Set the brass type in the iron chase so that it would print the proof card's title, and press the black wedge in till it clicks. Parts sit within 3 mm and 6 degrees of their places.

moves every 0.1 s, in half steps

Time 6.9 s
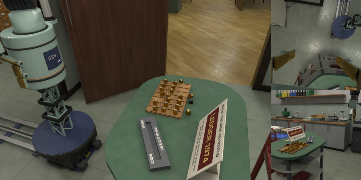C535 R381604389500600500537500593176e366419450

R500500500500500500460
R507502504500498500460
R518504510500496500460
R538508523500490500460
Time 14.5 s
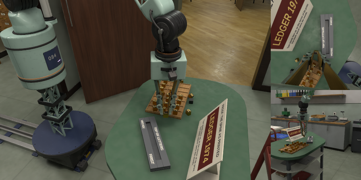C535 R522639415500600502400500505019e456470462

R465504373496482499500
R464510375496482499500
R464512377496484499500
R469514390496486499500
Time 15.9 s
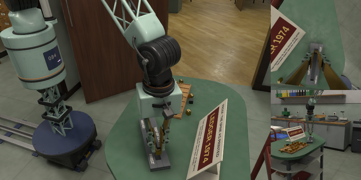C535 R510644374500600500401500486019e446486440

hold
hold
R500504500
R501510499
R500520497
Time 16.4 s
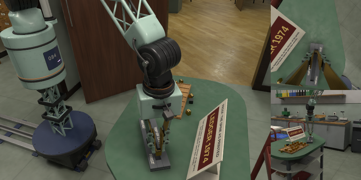C535 R510645374500600500401500486019e446487439

R500526497
R499526499
R500522500
R500518500
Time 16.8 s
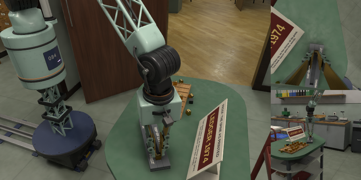C535 R510651373500600500401500486019e447490438

R501514499
R500510497
R500508497
R500506497499500499500
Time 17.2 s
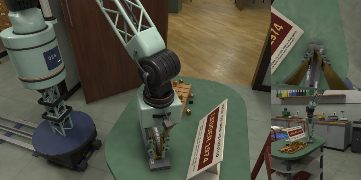C535 R510653373500600500401500486019e448492438

hold
hold
R500504497500500500511
R500504497500500500500
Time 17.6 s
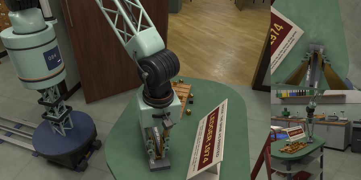C535 R509654373500600500401500486025e447492438

hold
hold
hold
hold
R500488500
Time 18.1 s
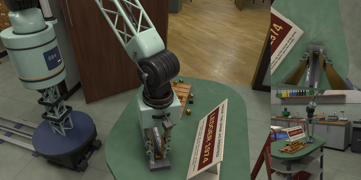C535 R509654373500600500401500486030e447492437

R502474504
R501458523500504500500
R503452548500508500500
R505458582500514500500
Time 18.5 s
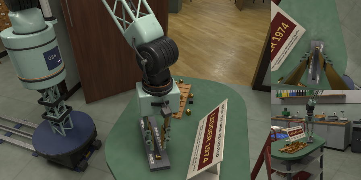C535 R510646377501600500401501489030e447484441

R508468609501520501500
R509482623503522503500
R509488626503522503500
R506496626503522503500
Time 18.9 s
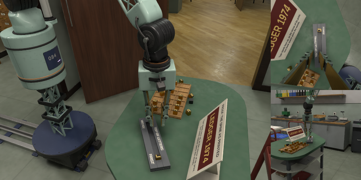C535 R512641405501600499400501506030e450470455

R508500627503524503500
R509506626503524503500
R509510626504522501500
R507514624504522501500
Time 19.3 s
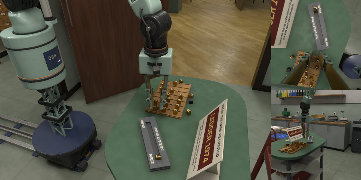C535 R514643432501600498403502523030e456462469

R506516620504522501500
R506520604504518501500
R506522583504514501500
R503522554504510501500
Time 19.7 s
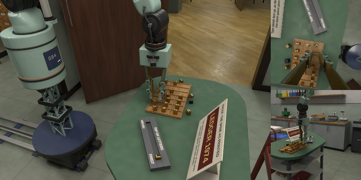C535 R515647452501600499407501536030e462460481

R502518528
R499512510
R500506503
hold
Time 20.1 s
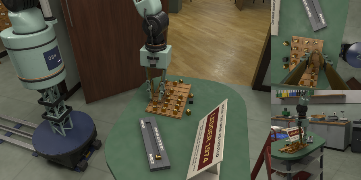C535 R515649455500600500407501537030e464462482

R500500500
hold
hold
hold
R500504500
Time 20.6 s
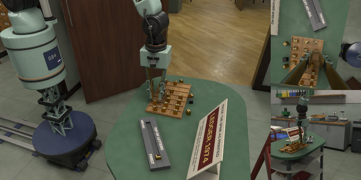C535 R515649455500600500407500537030e463462482

R500510500
R500518500
R500520500
R500518500
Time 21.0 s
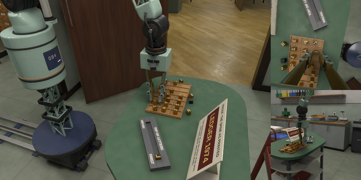C535 R515652455500600500407500537030e465464481

R500512500
hold
hold
R499500501500500500470
hold
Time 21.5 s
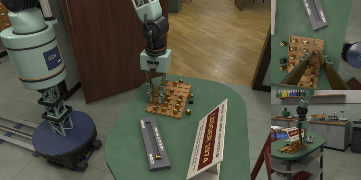C535 R515654455500600500407500537030e465465481

R500500500
hold
hold
hold
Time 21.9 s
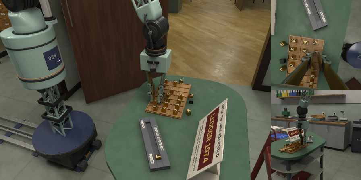C535 R515654455500600500407500537019e465465481

hold
hold
R500490500
R500476497
R499460480500498500500
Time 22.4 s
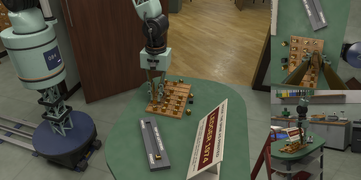C535 R515651454501600500407501536019e464464482

R496450459500492500500
R493454427501486501500
R493464400501482501500
R494476383501478501500
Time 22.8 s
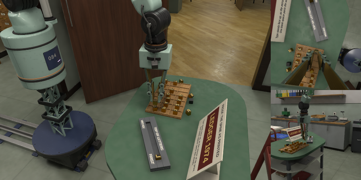C535 R514642441500600501404500528019e458460475

R491486380499476501500
R491492380496478499500
R491498380496478499500
R491500380496476499500
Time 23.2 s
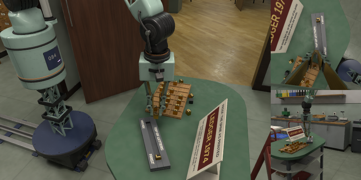C535 R512640412499600502400499508019e452466461

R491504380496476499500
R490510382496478499500
R490514384496480499500
R491520401497482497500
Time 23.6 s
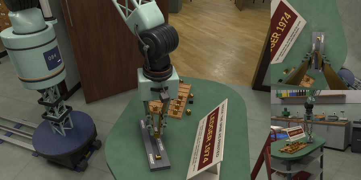C535 R509642387499600502400499492019e448476447

R495522421494484498500
R497520449494490498500
R498516475
R499510492496498499500
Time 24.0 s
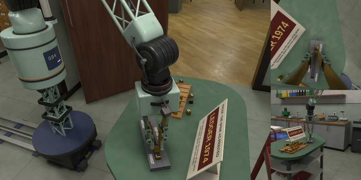C535 R509645377500600501401500486019e446484441

hold
R501502501
hold
hold
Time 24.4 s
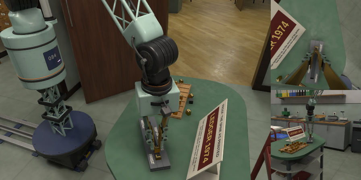C535 R509646378500600500401500485019e446484441

hold
R500506500
R500514500
R500522500
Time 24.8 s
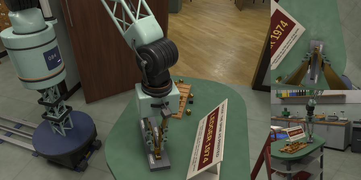C535 R509648377500600500401500485019e447485441

R500524500
R500522500
R501518499499500499500
R499514499
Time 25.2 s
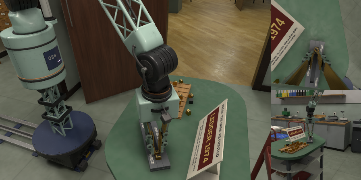C535 R509652377500600500401500485019e448488440

R500512497
hold
hold
R500502497500500500511
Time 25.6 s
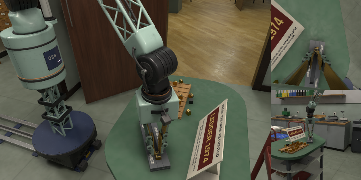C535 R509653377500600500401500485019e448489439

hold
hold
hold
hold
hold
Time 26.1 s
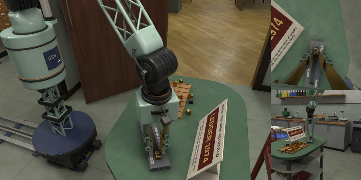C535 R509654377500600500401500485030e448490439

R501488501500500500491
R502474504
R504458525494506500500
R512452550489512498500
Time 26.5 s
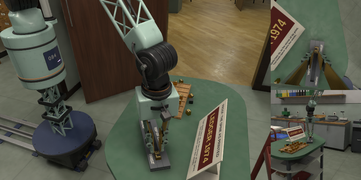C535 R509649379500600499401500487021e447485442

R520454580482518500500
R523466595480522501500
R524482599479522503500
R523488595479522503500
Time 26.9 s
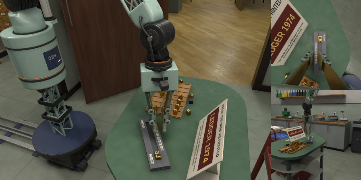C535 R514642397501599485400501501021e453469458

R521492591480522504500
R522494589482520505500
R524498588482520505500
R524500591481522507500
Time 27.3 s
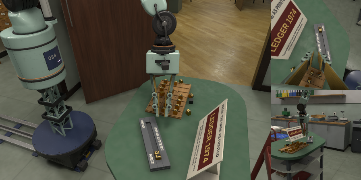C535 R518641416496596471401501517021e462464476

R524502596481524507500
R528506607479526508500
R532508614477528511500
R536512620475528513500
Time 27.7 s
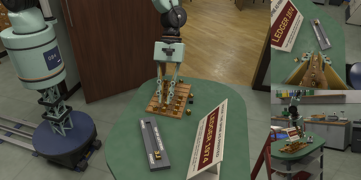C535 R523641435488591460405501532021e474468497

R533518617475528513500
R528522605478524513500
R522524587482520511500
R515522556489514509500
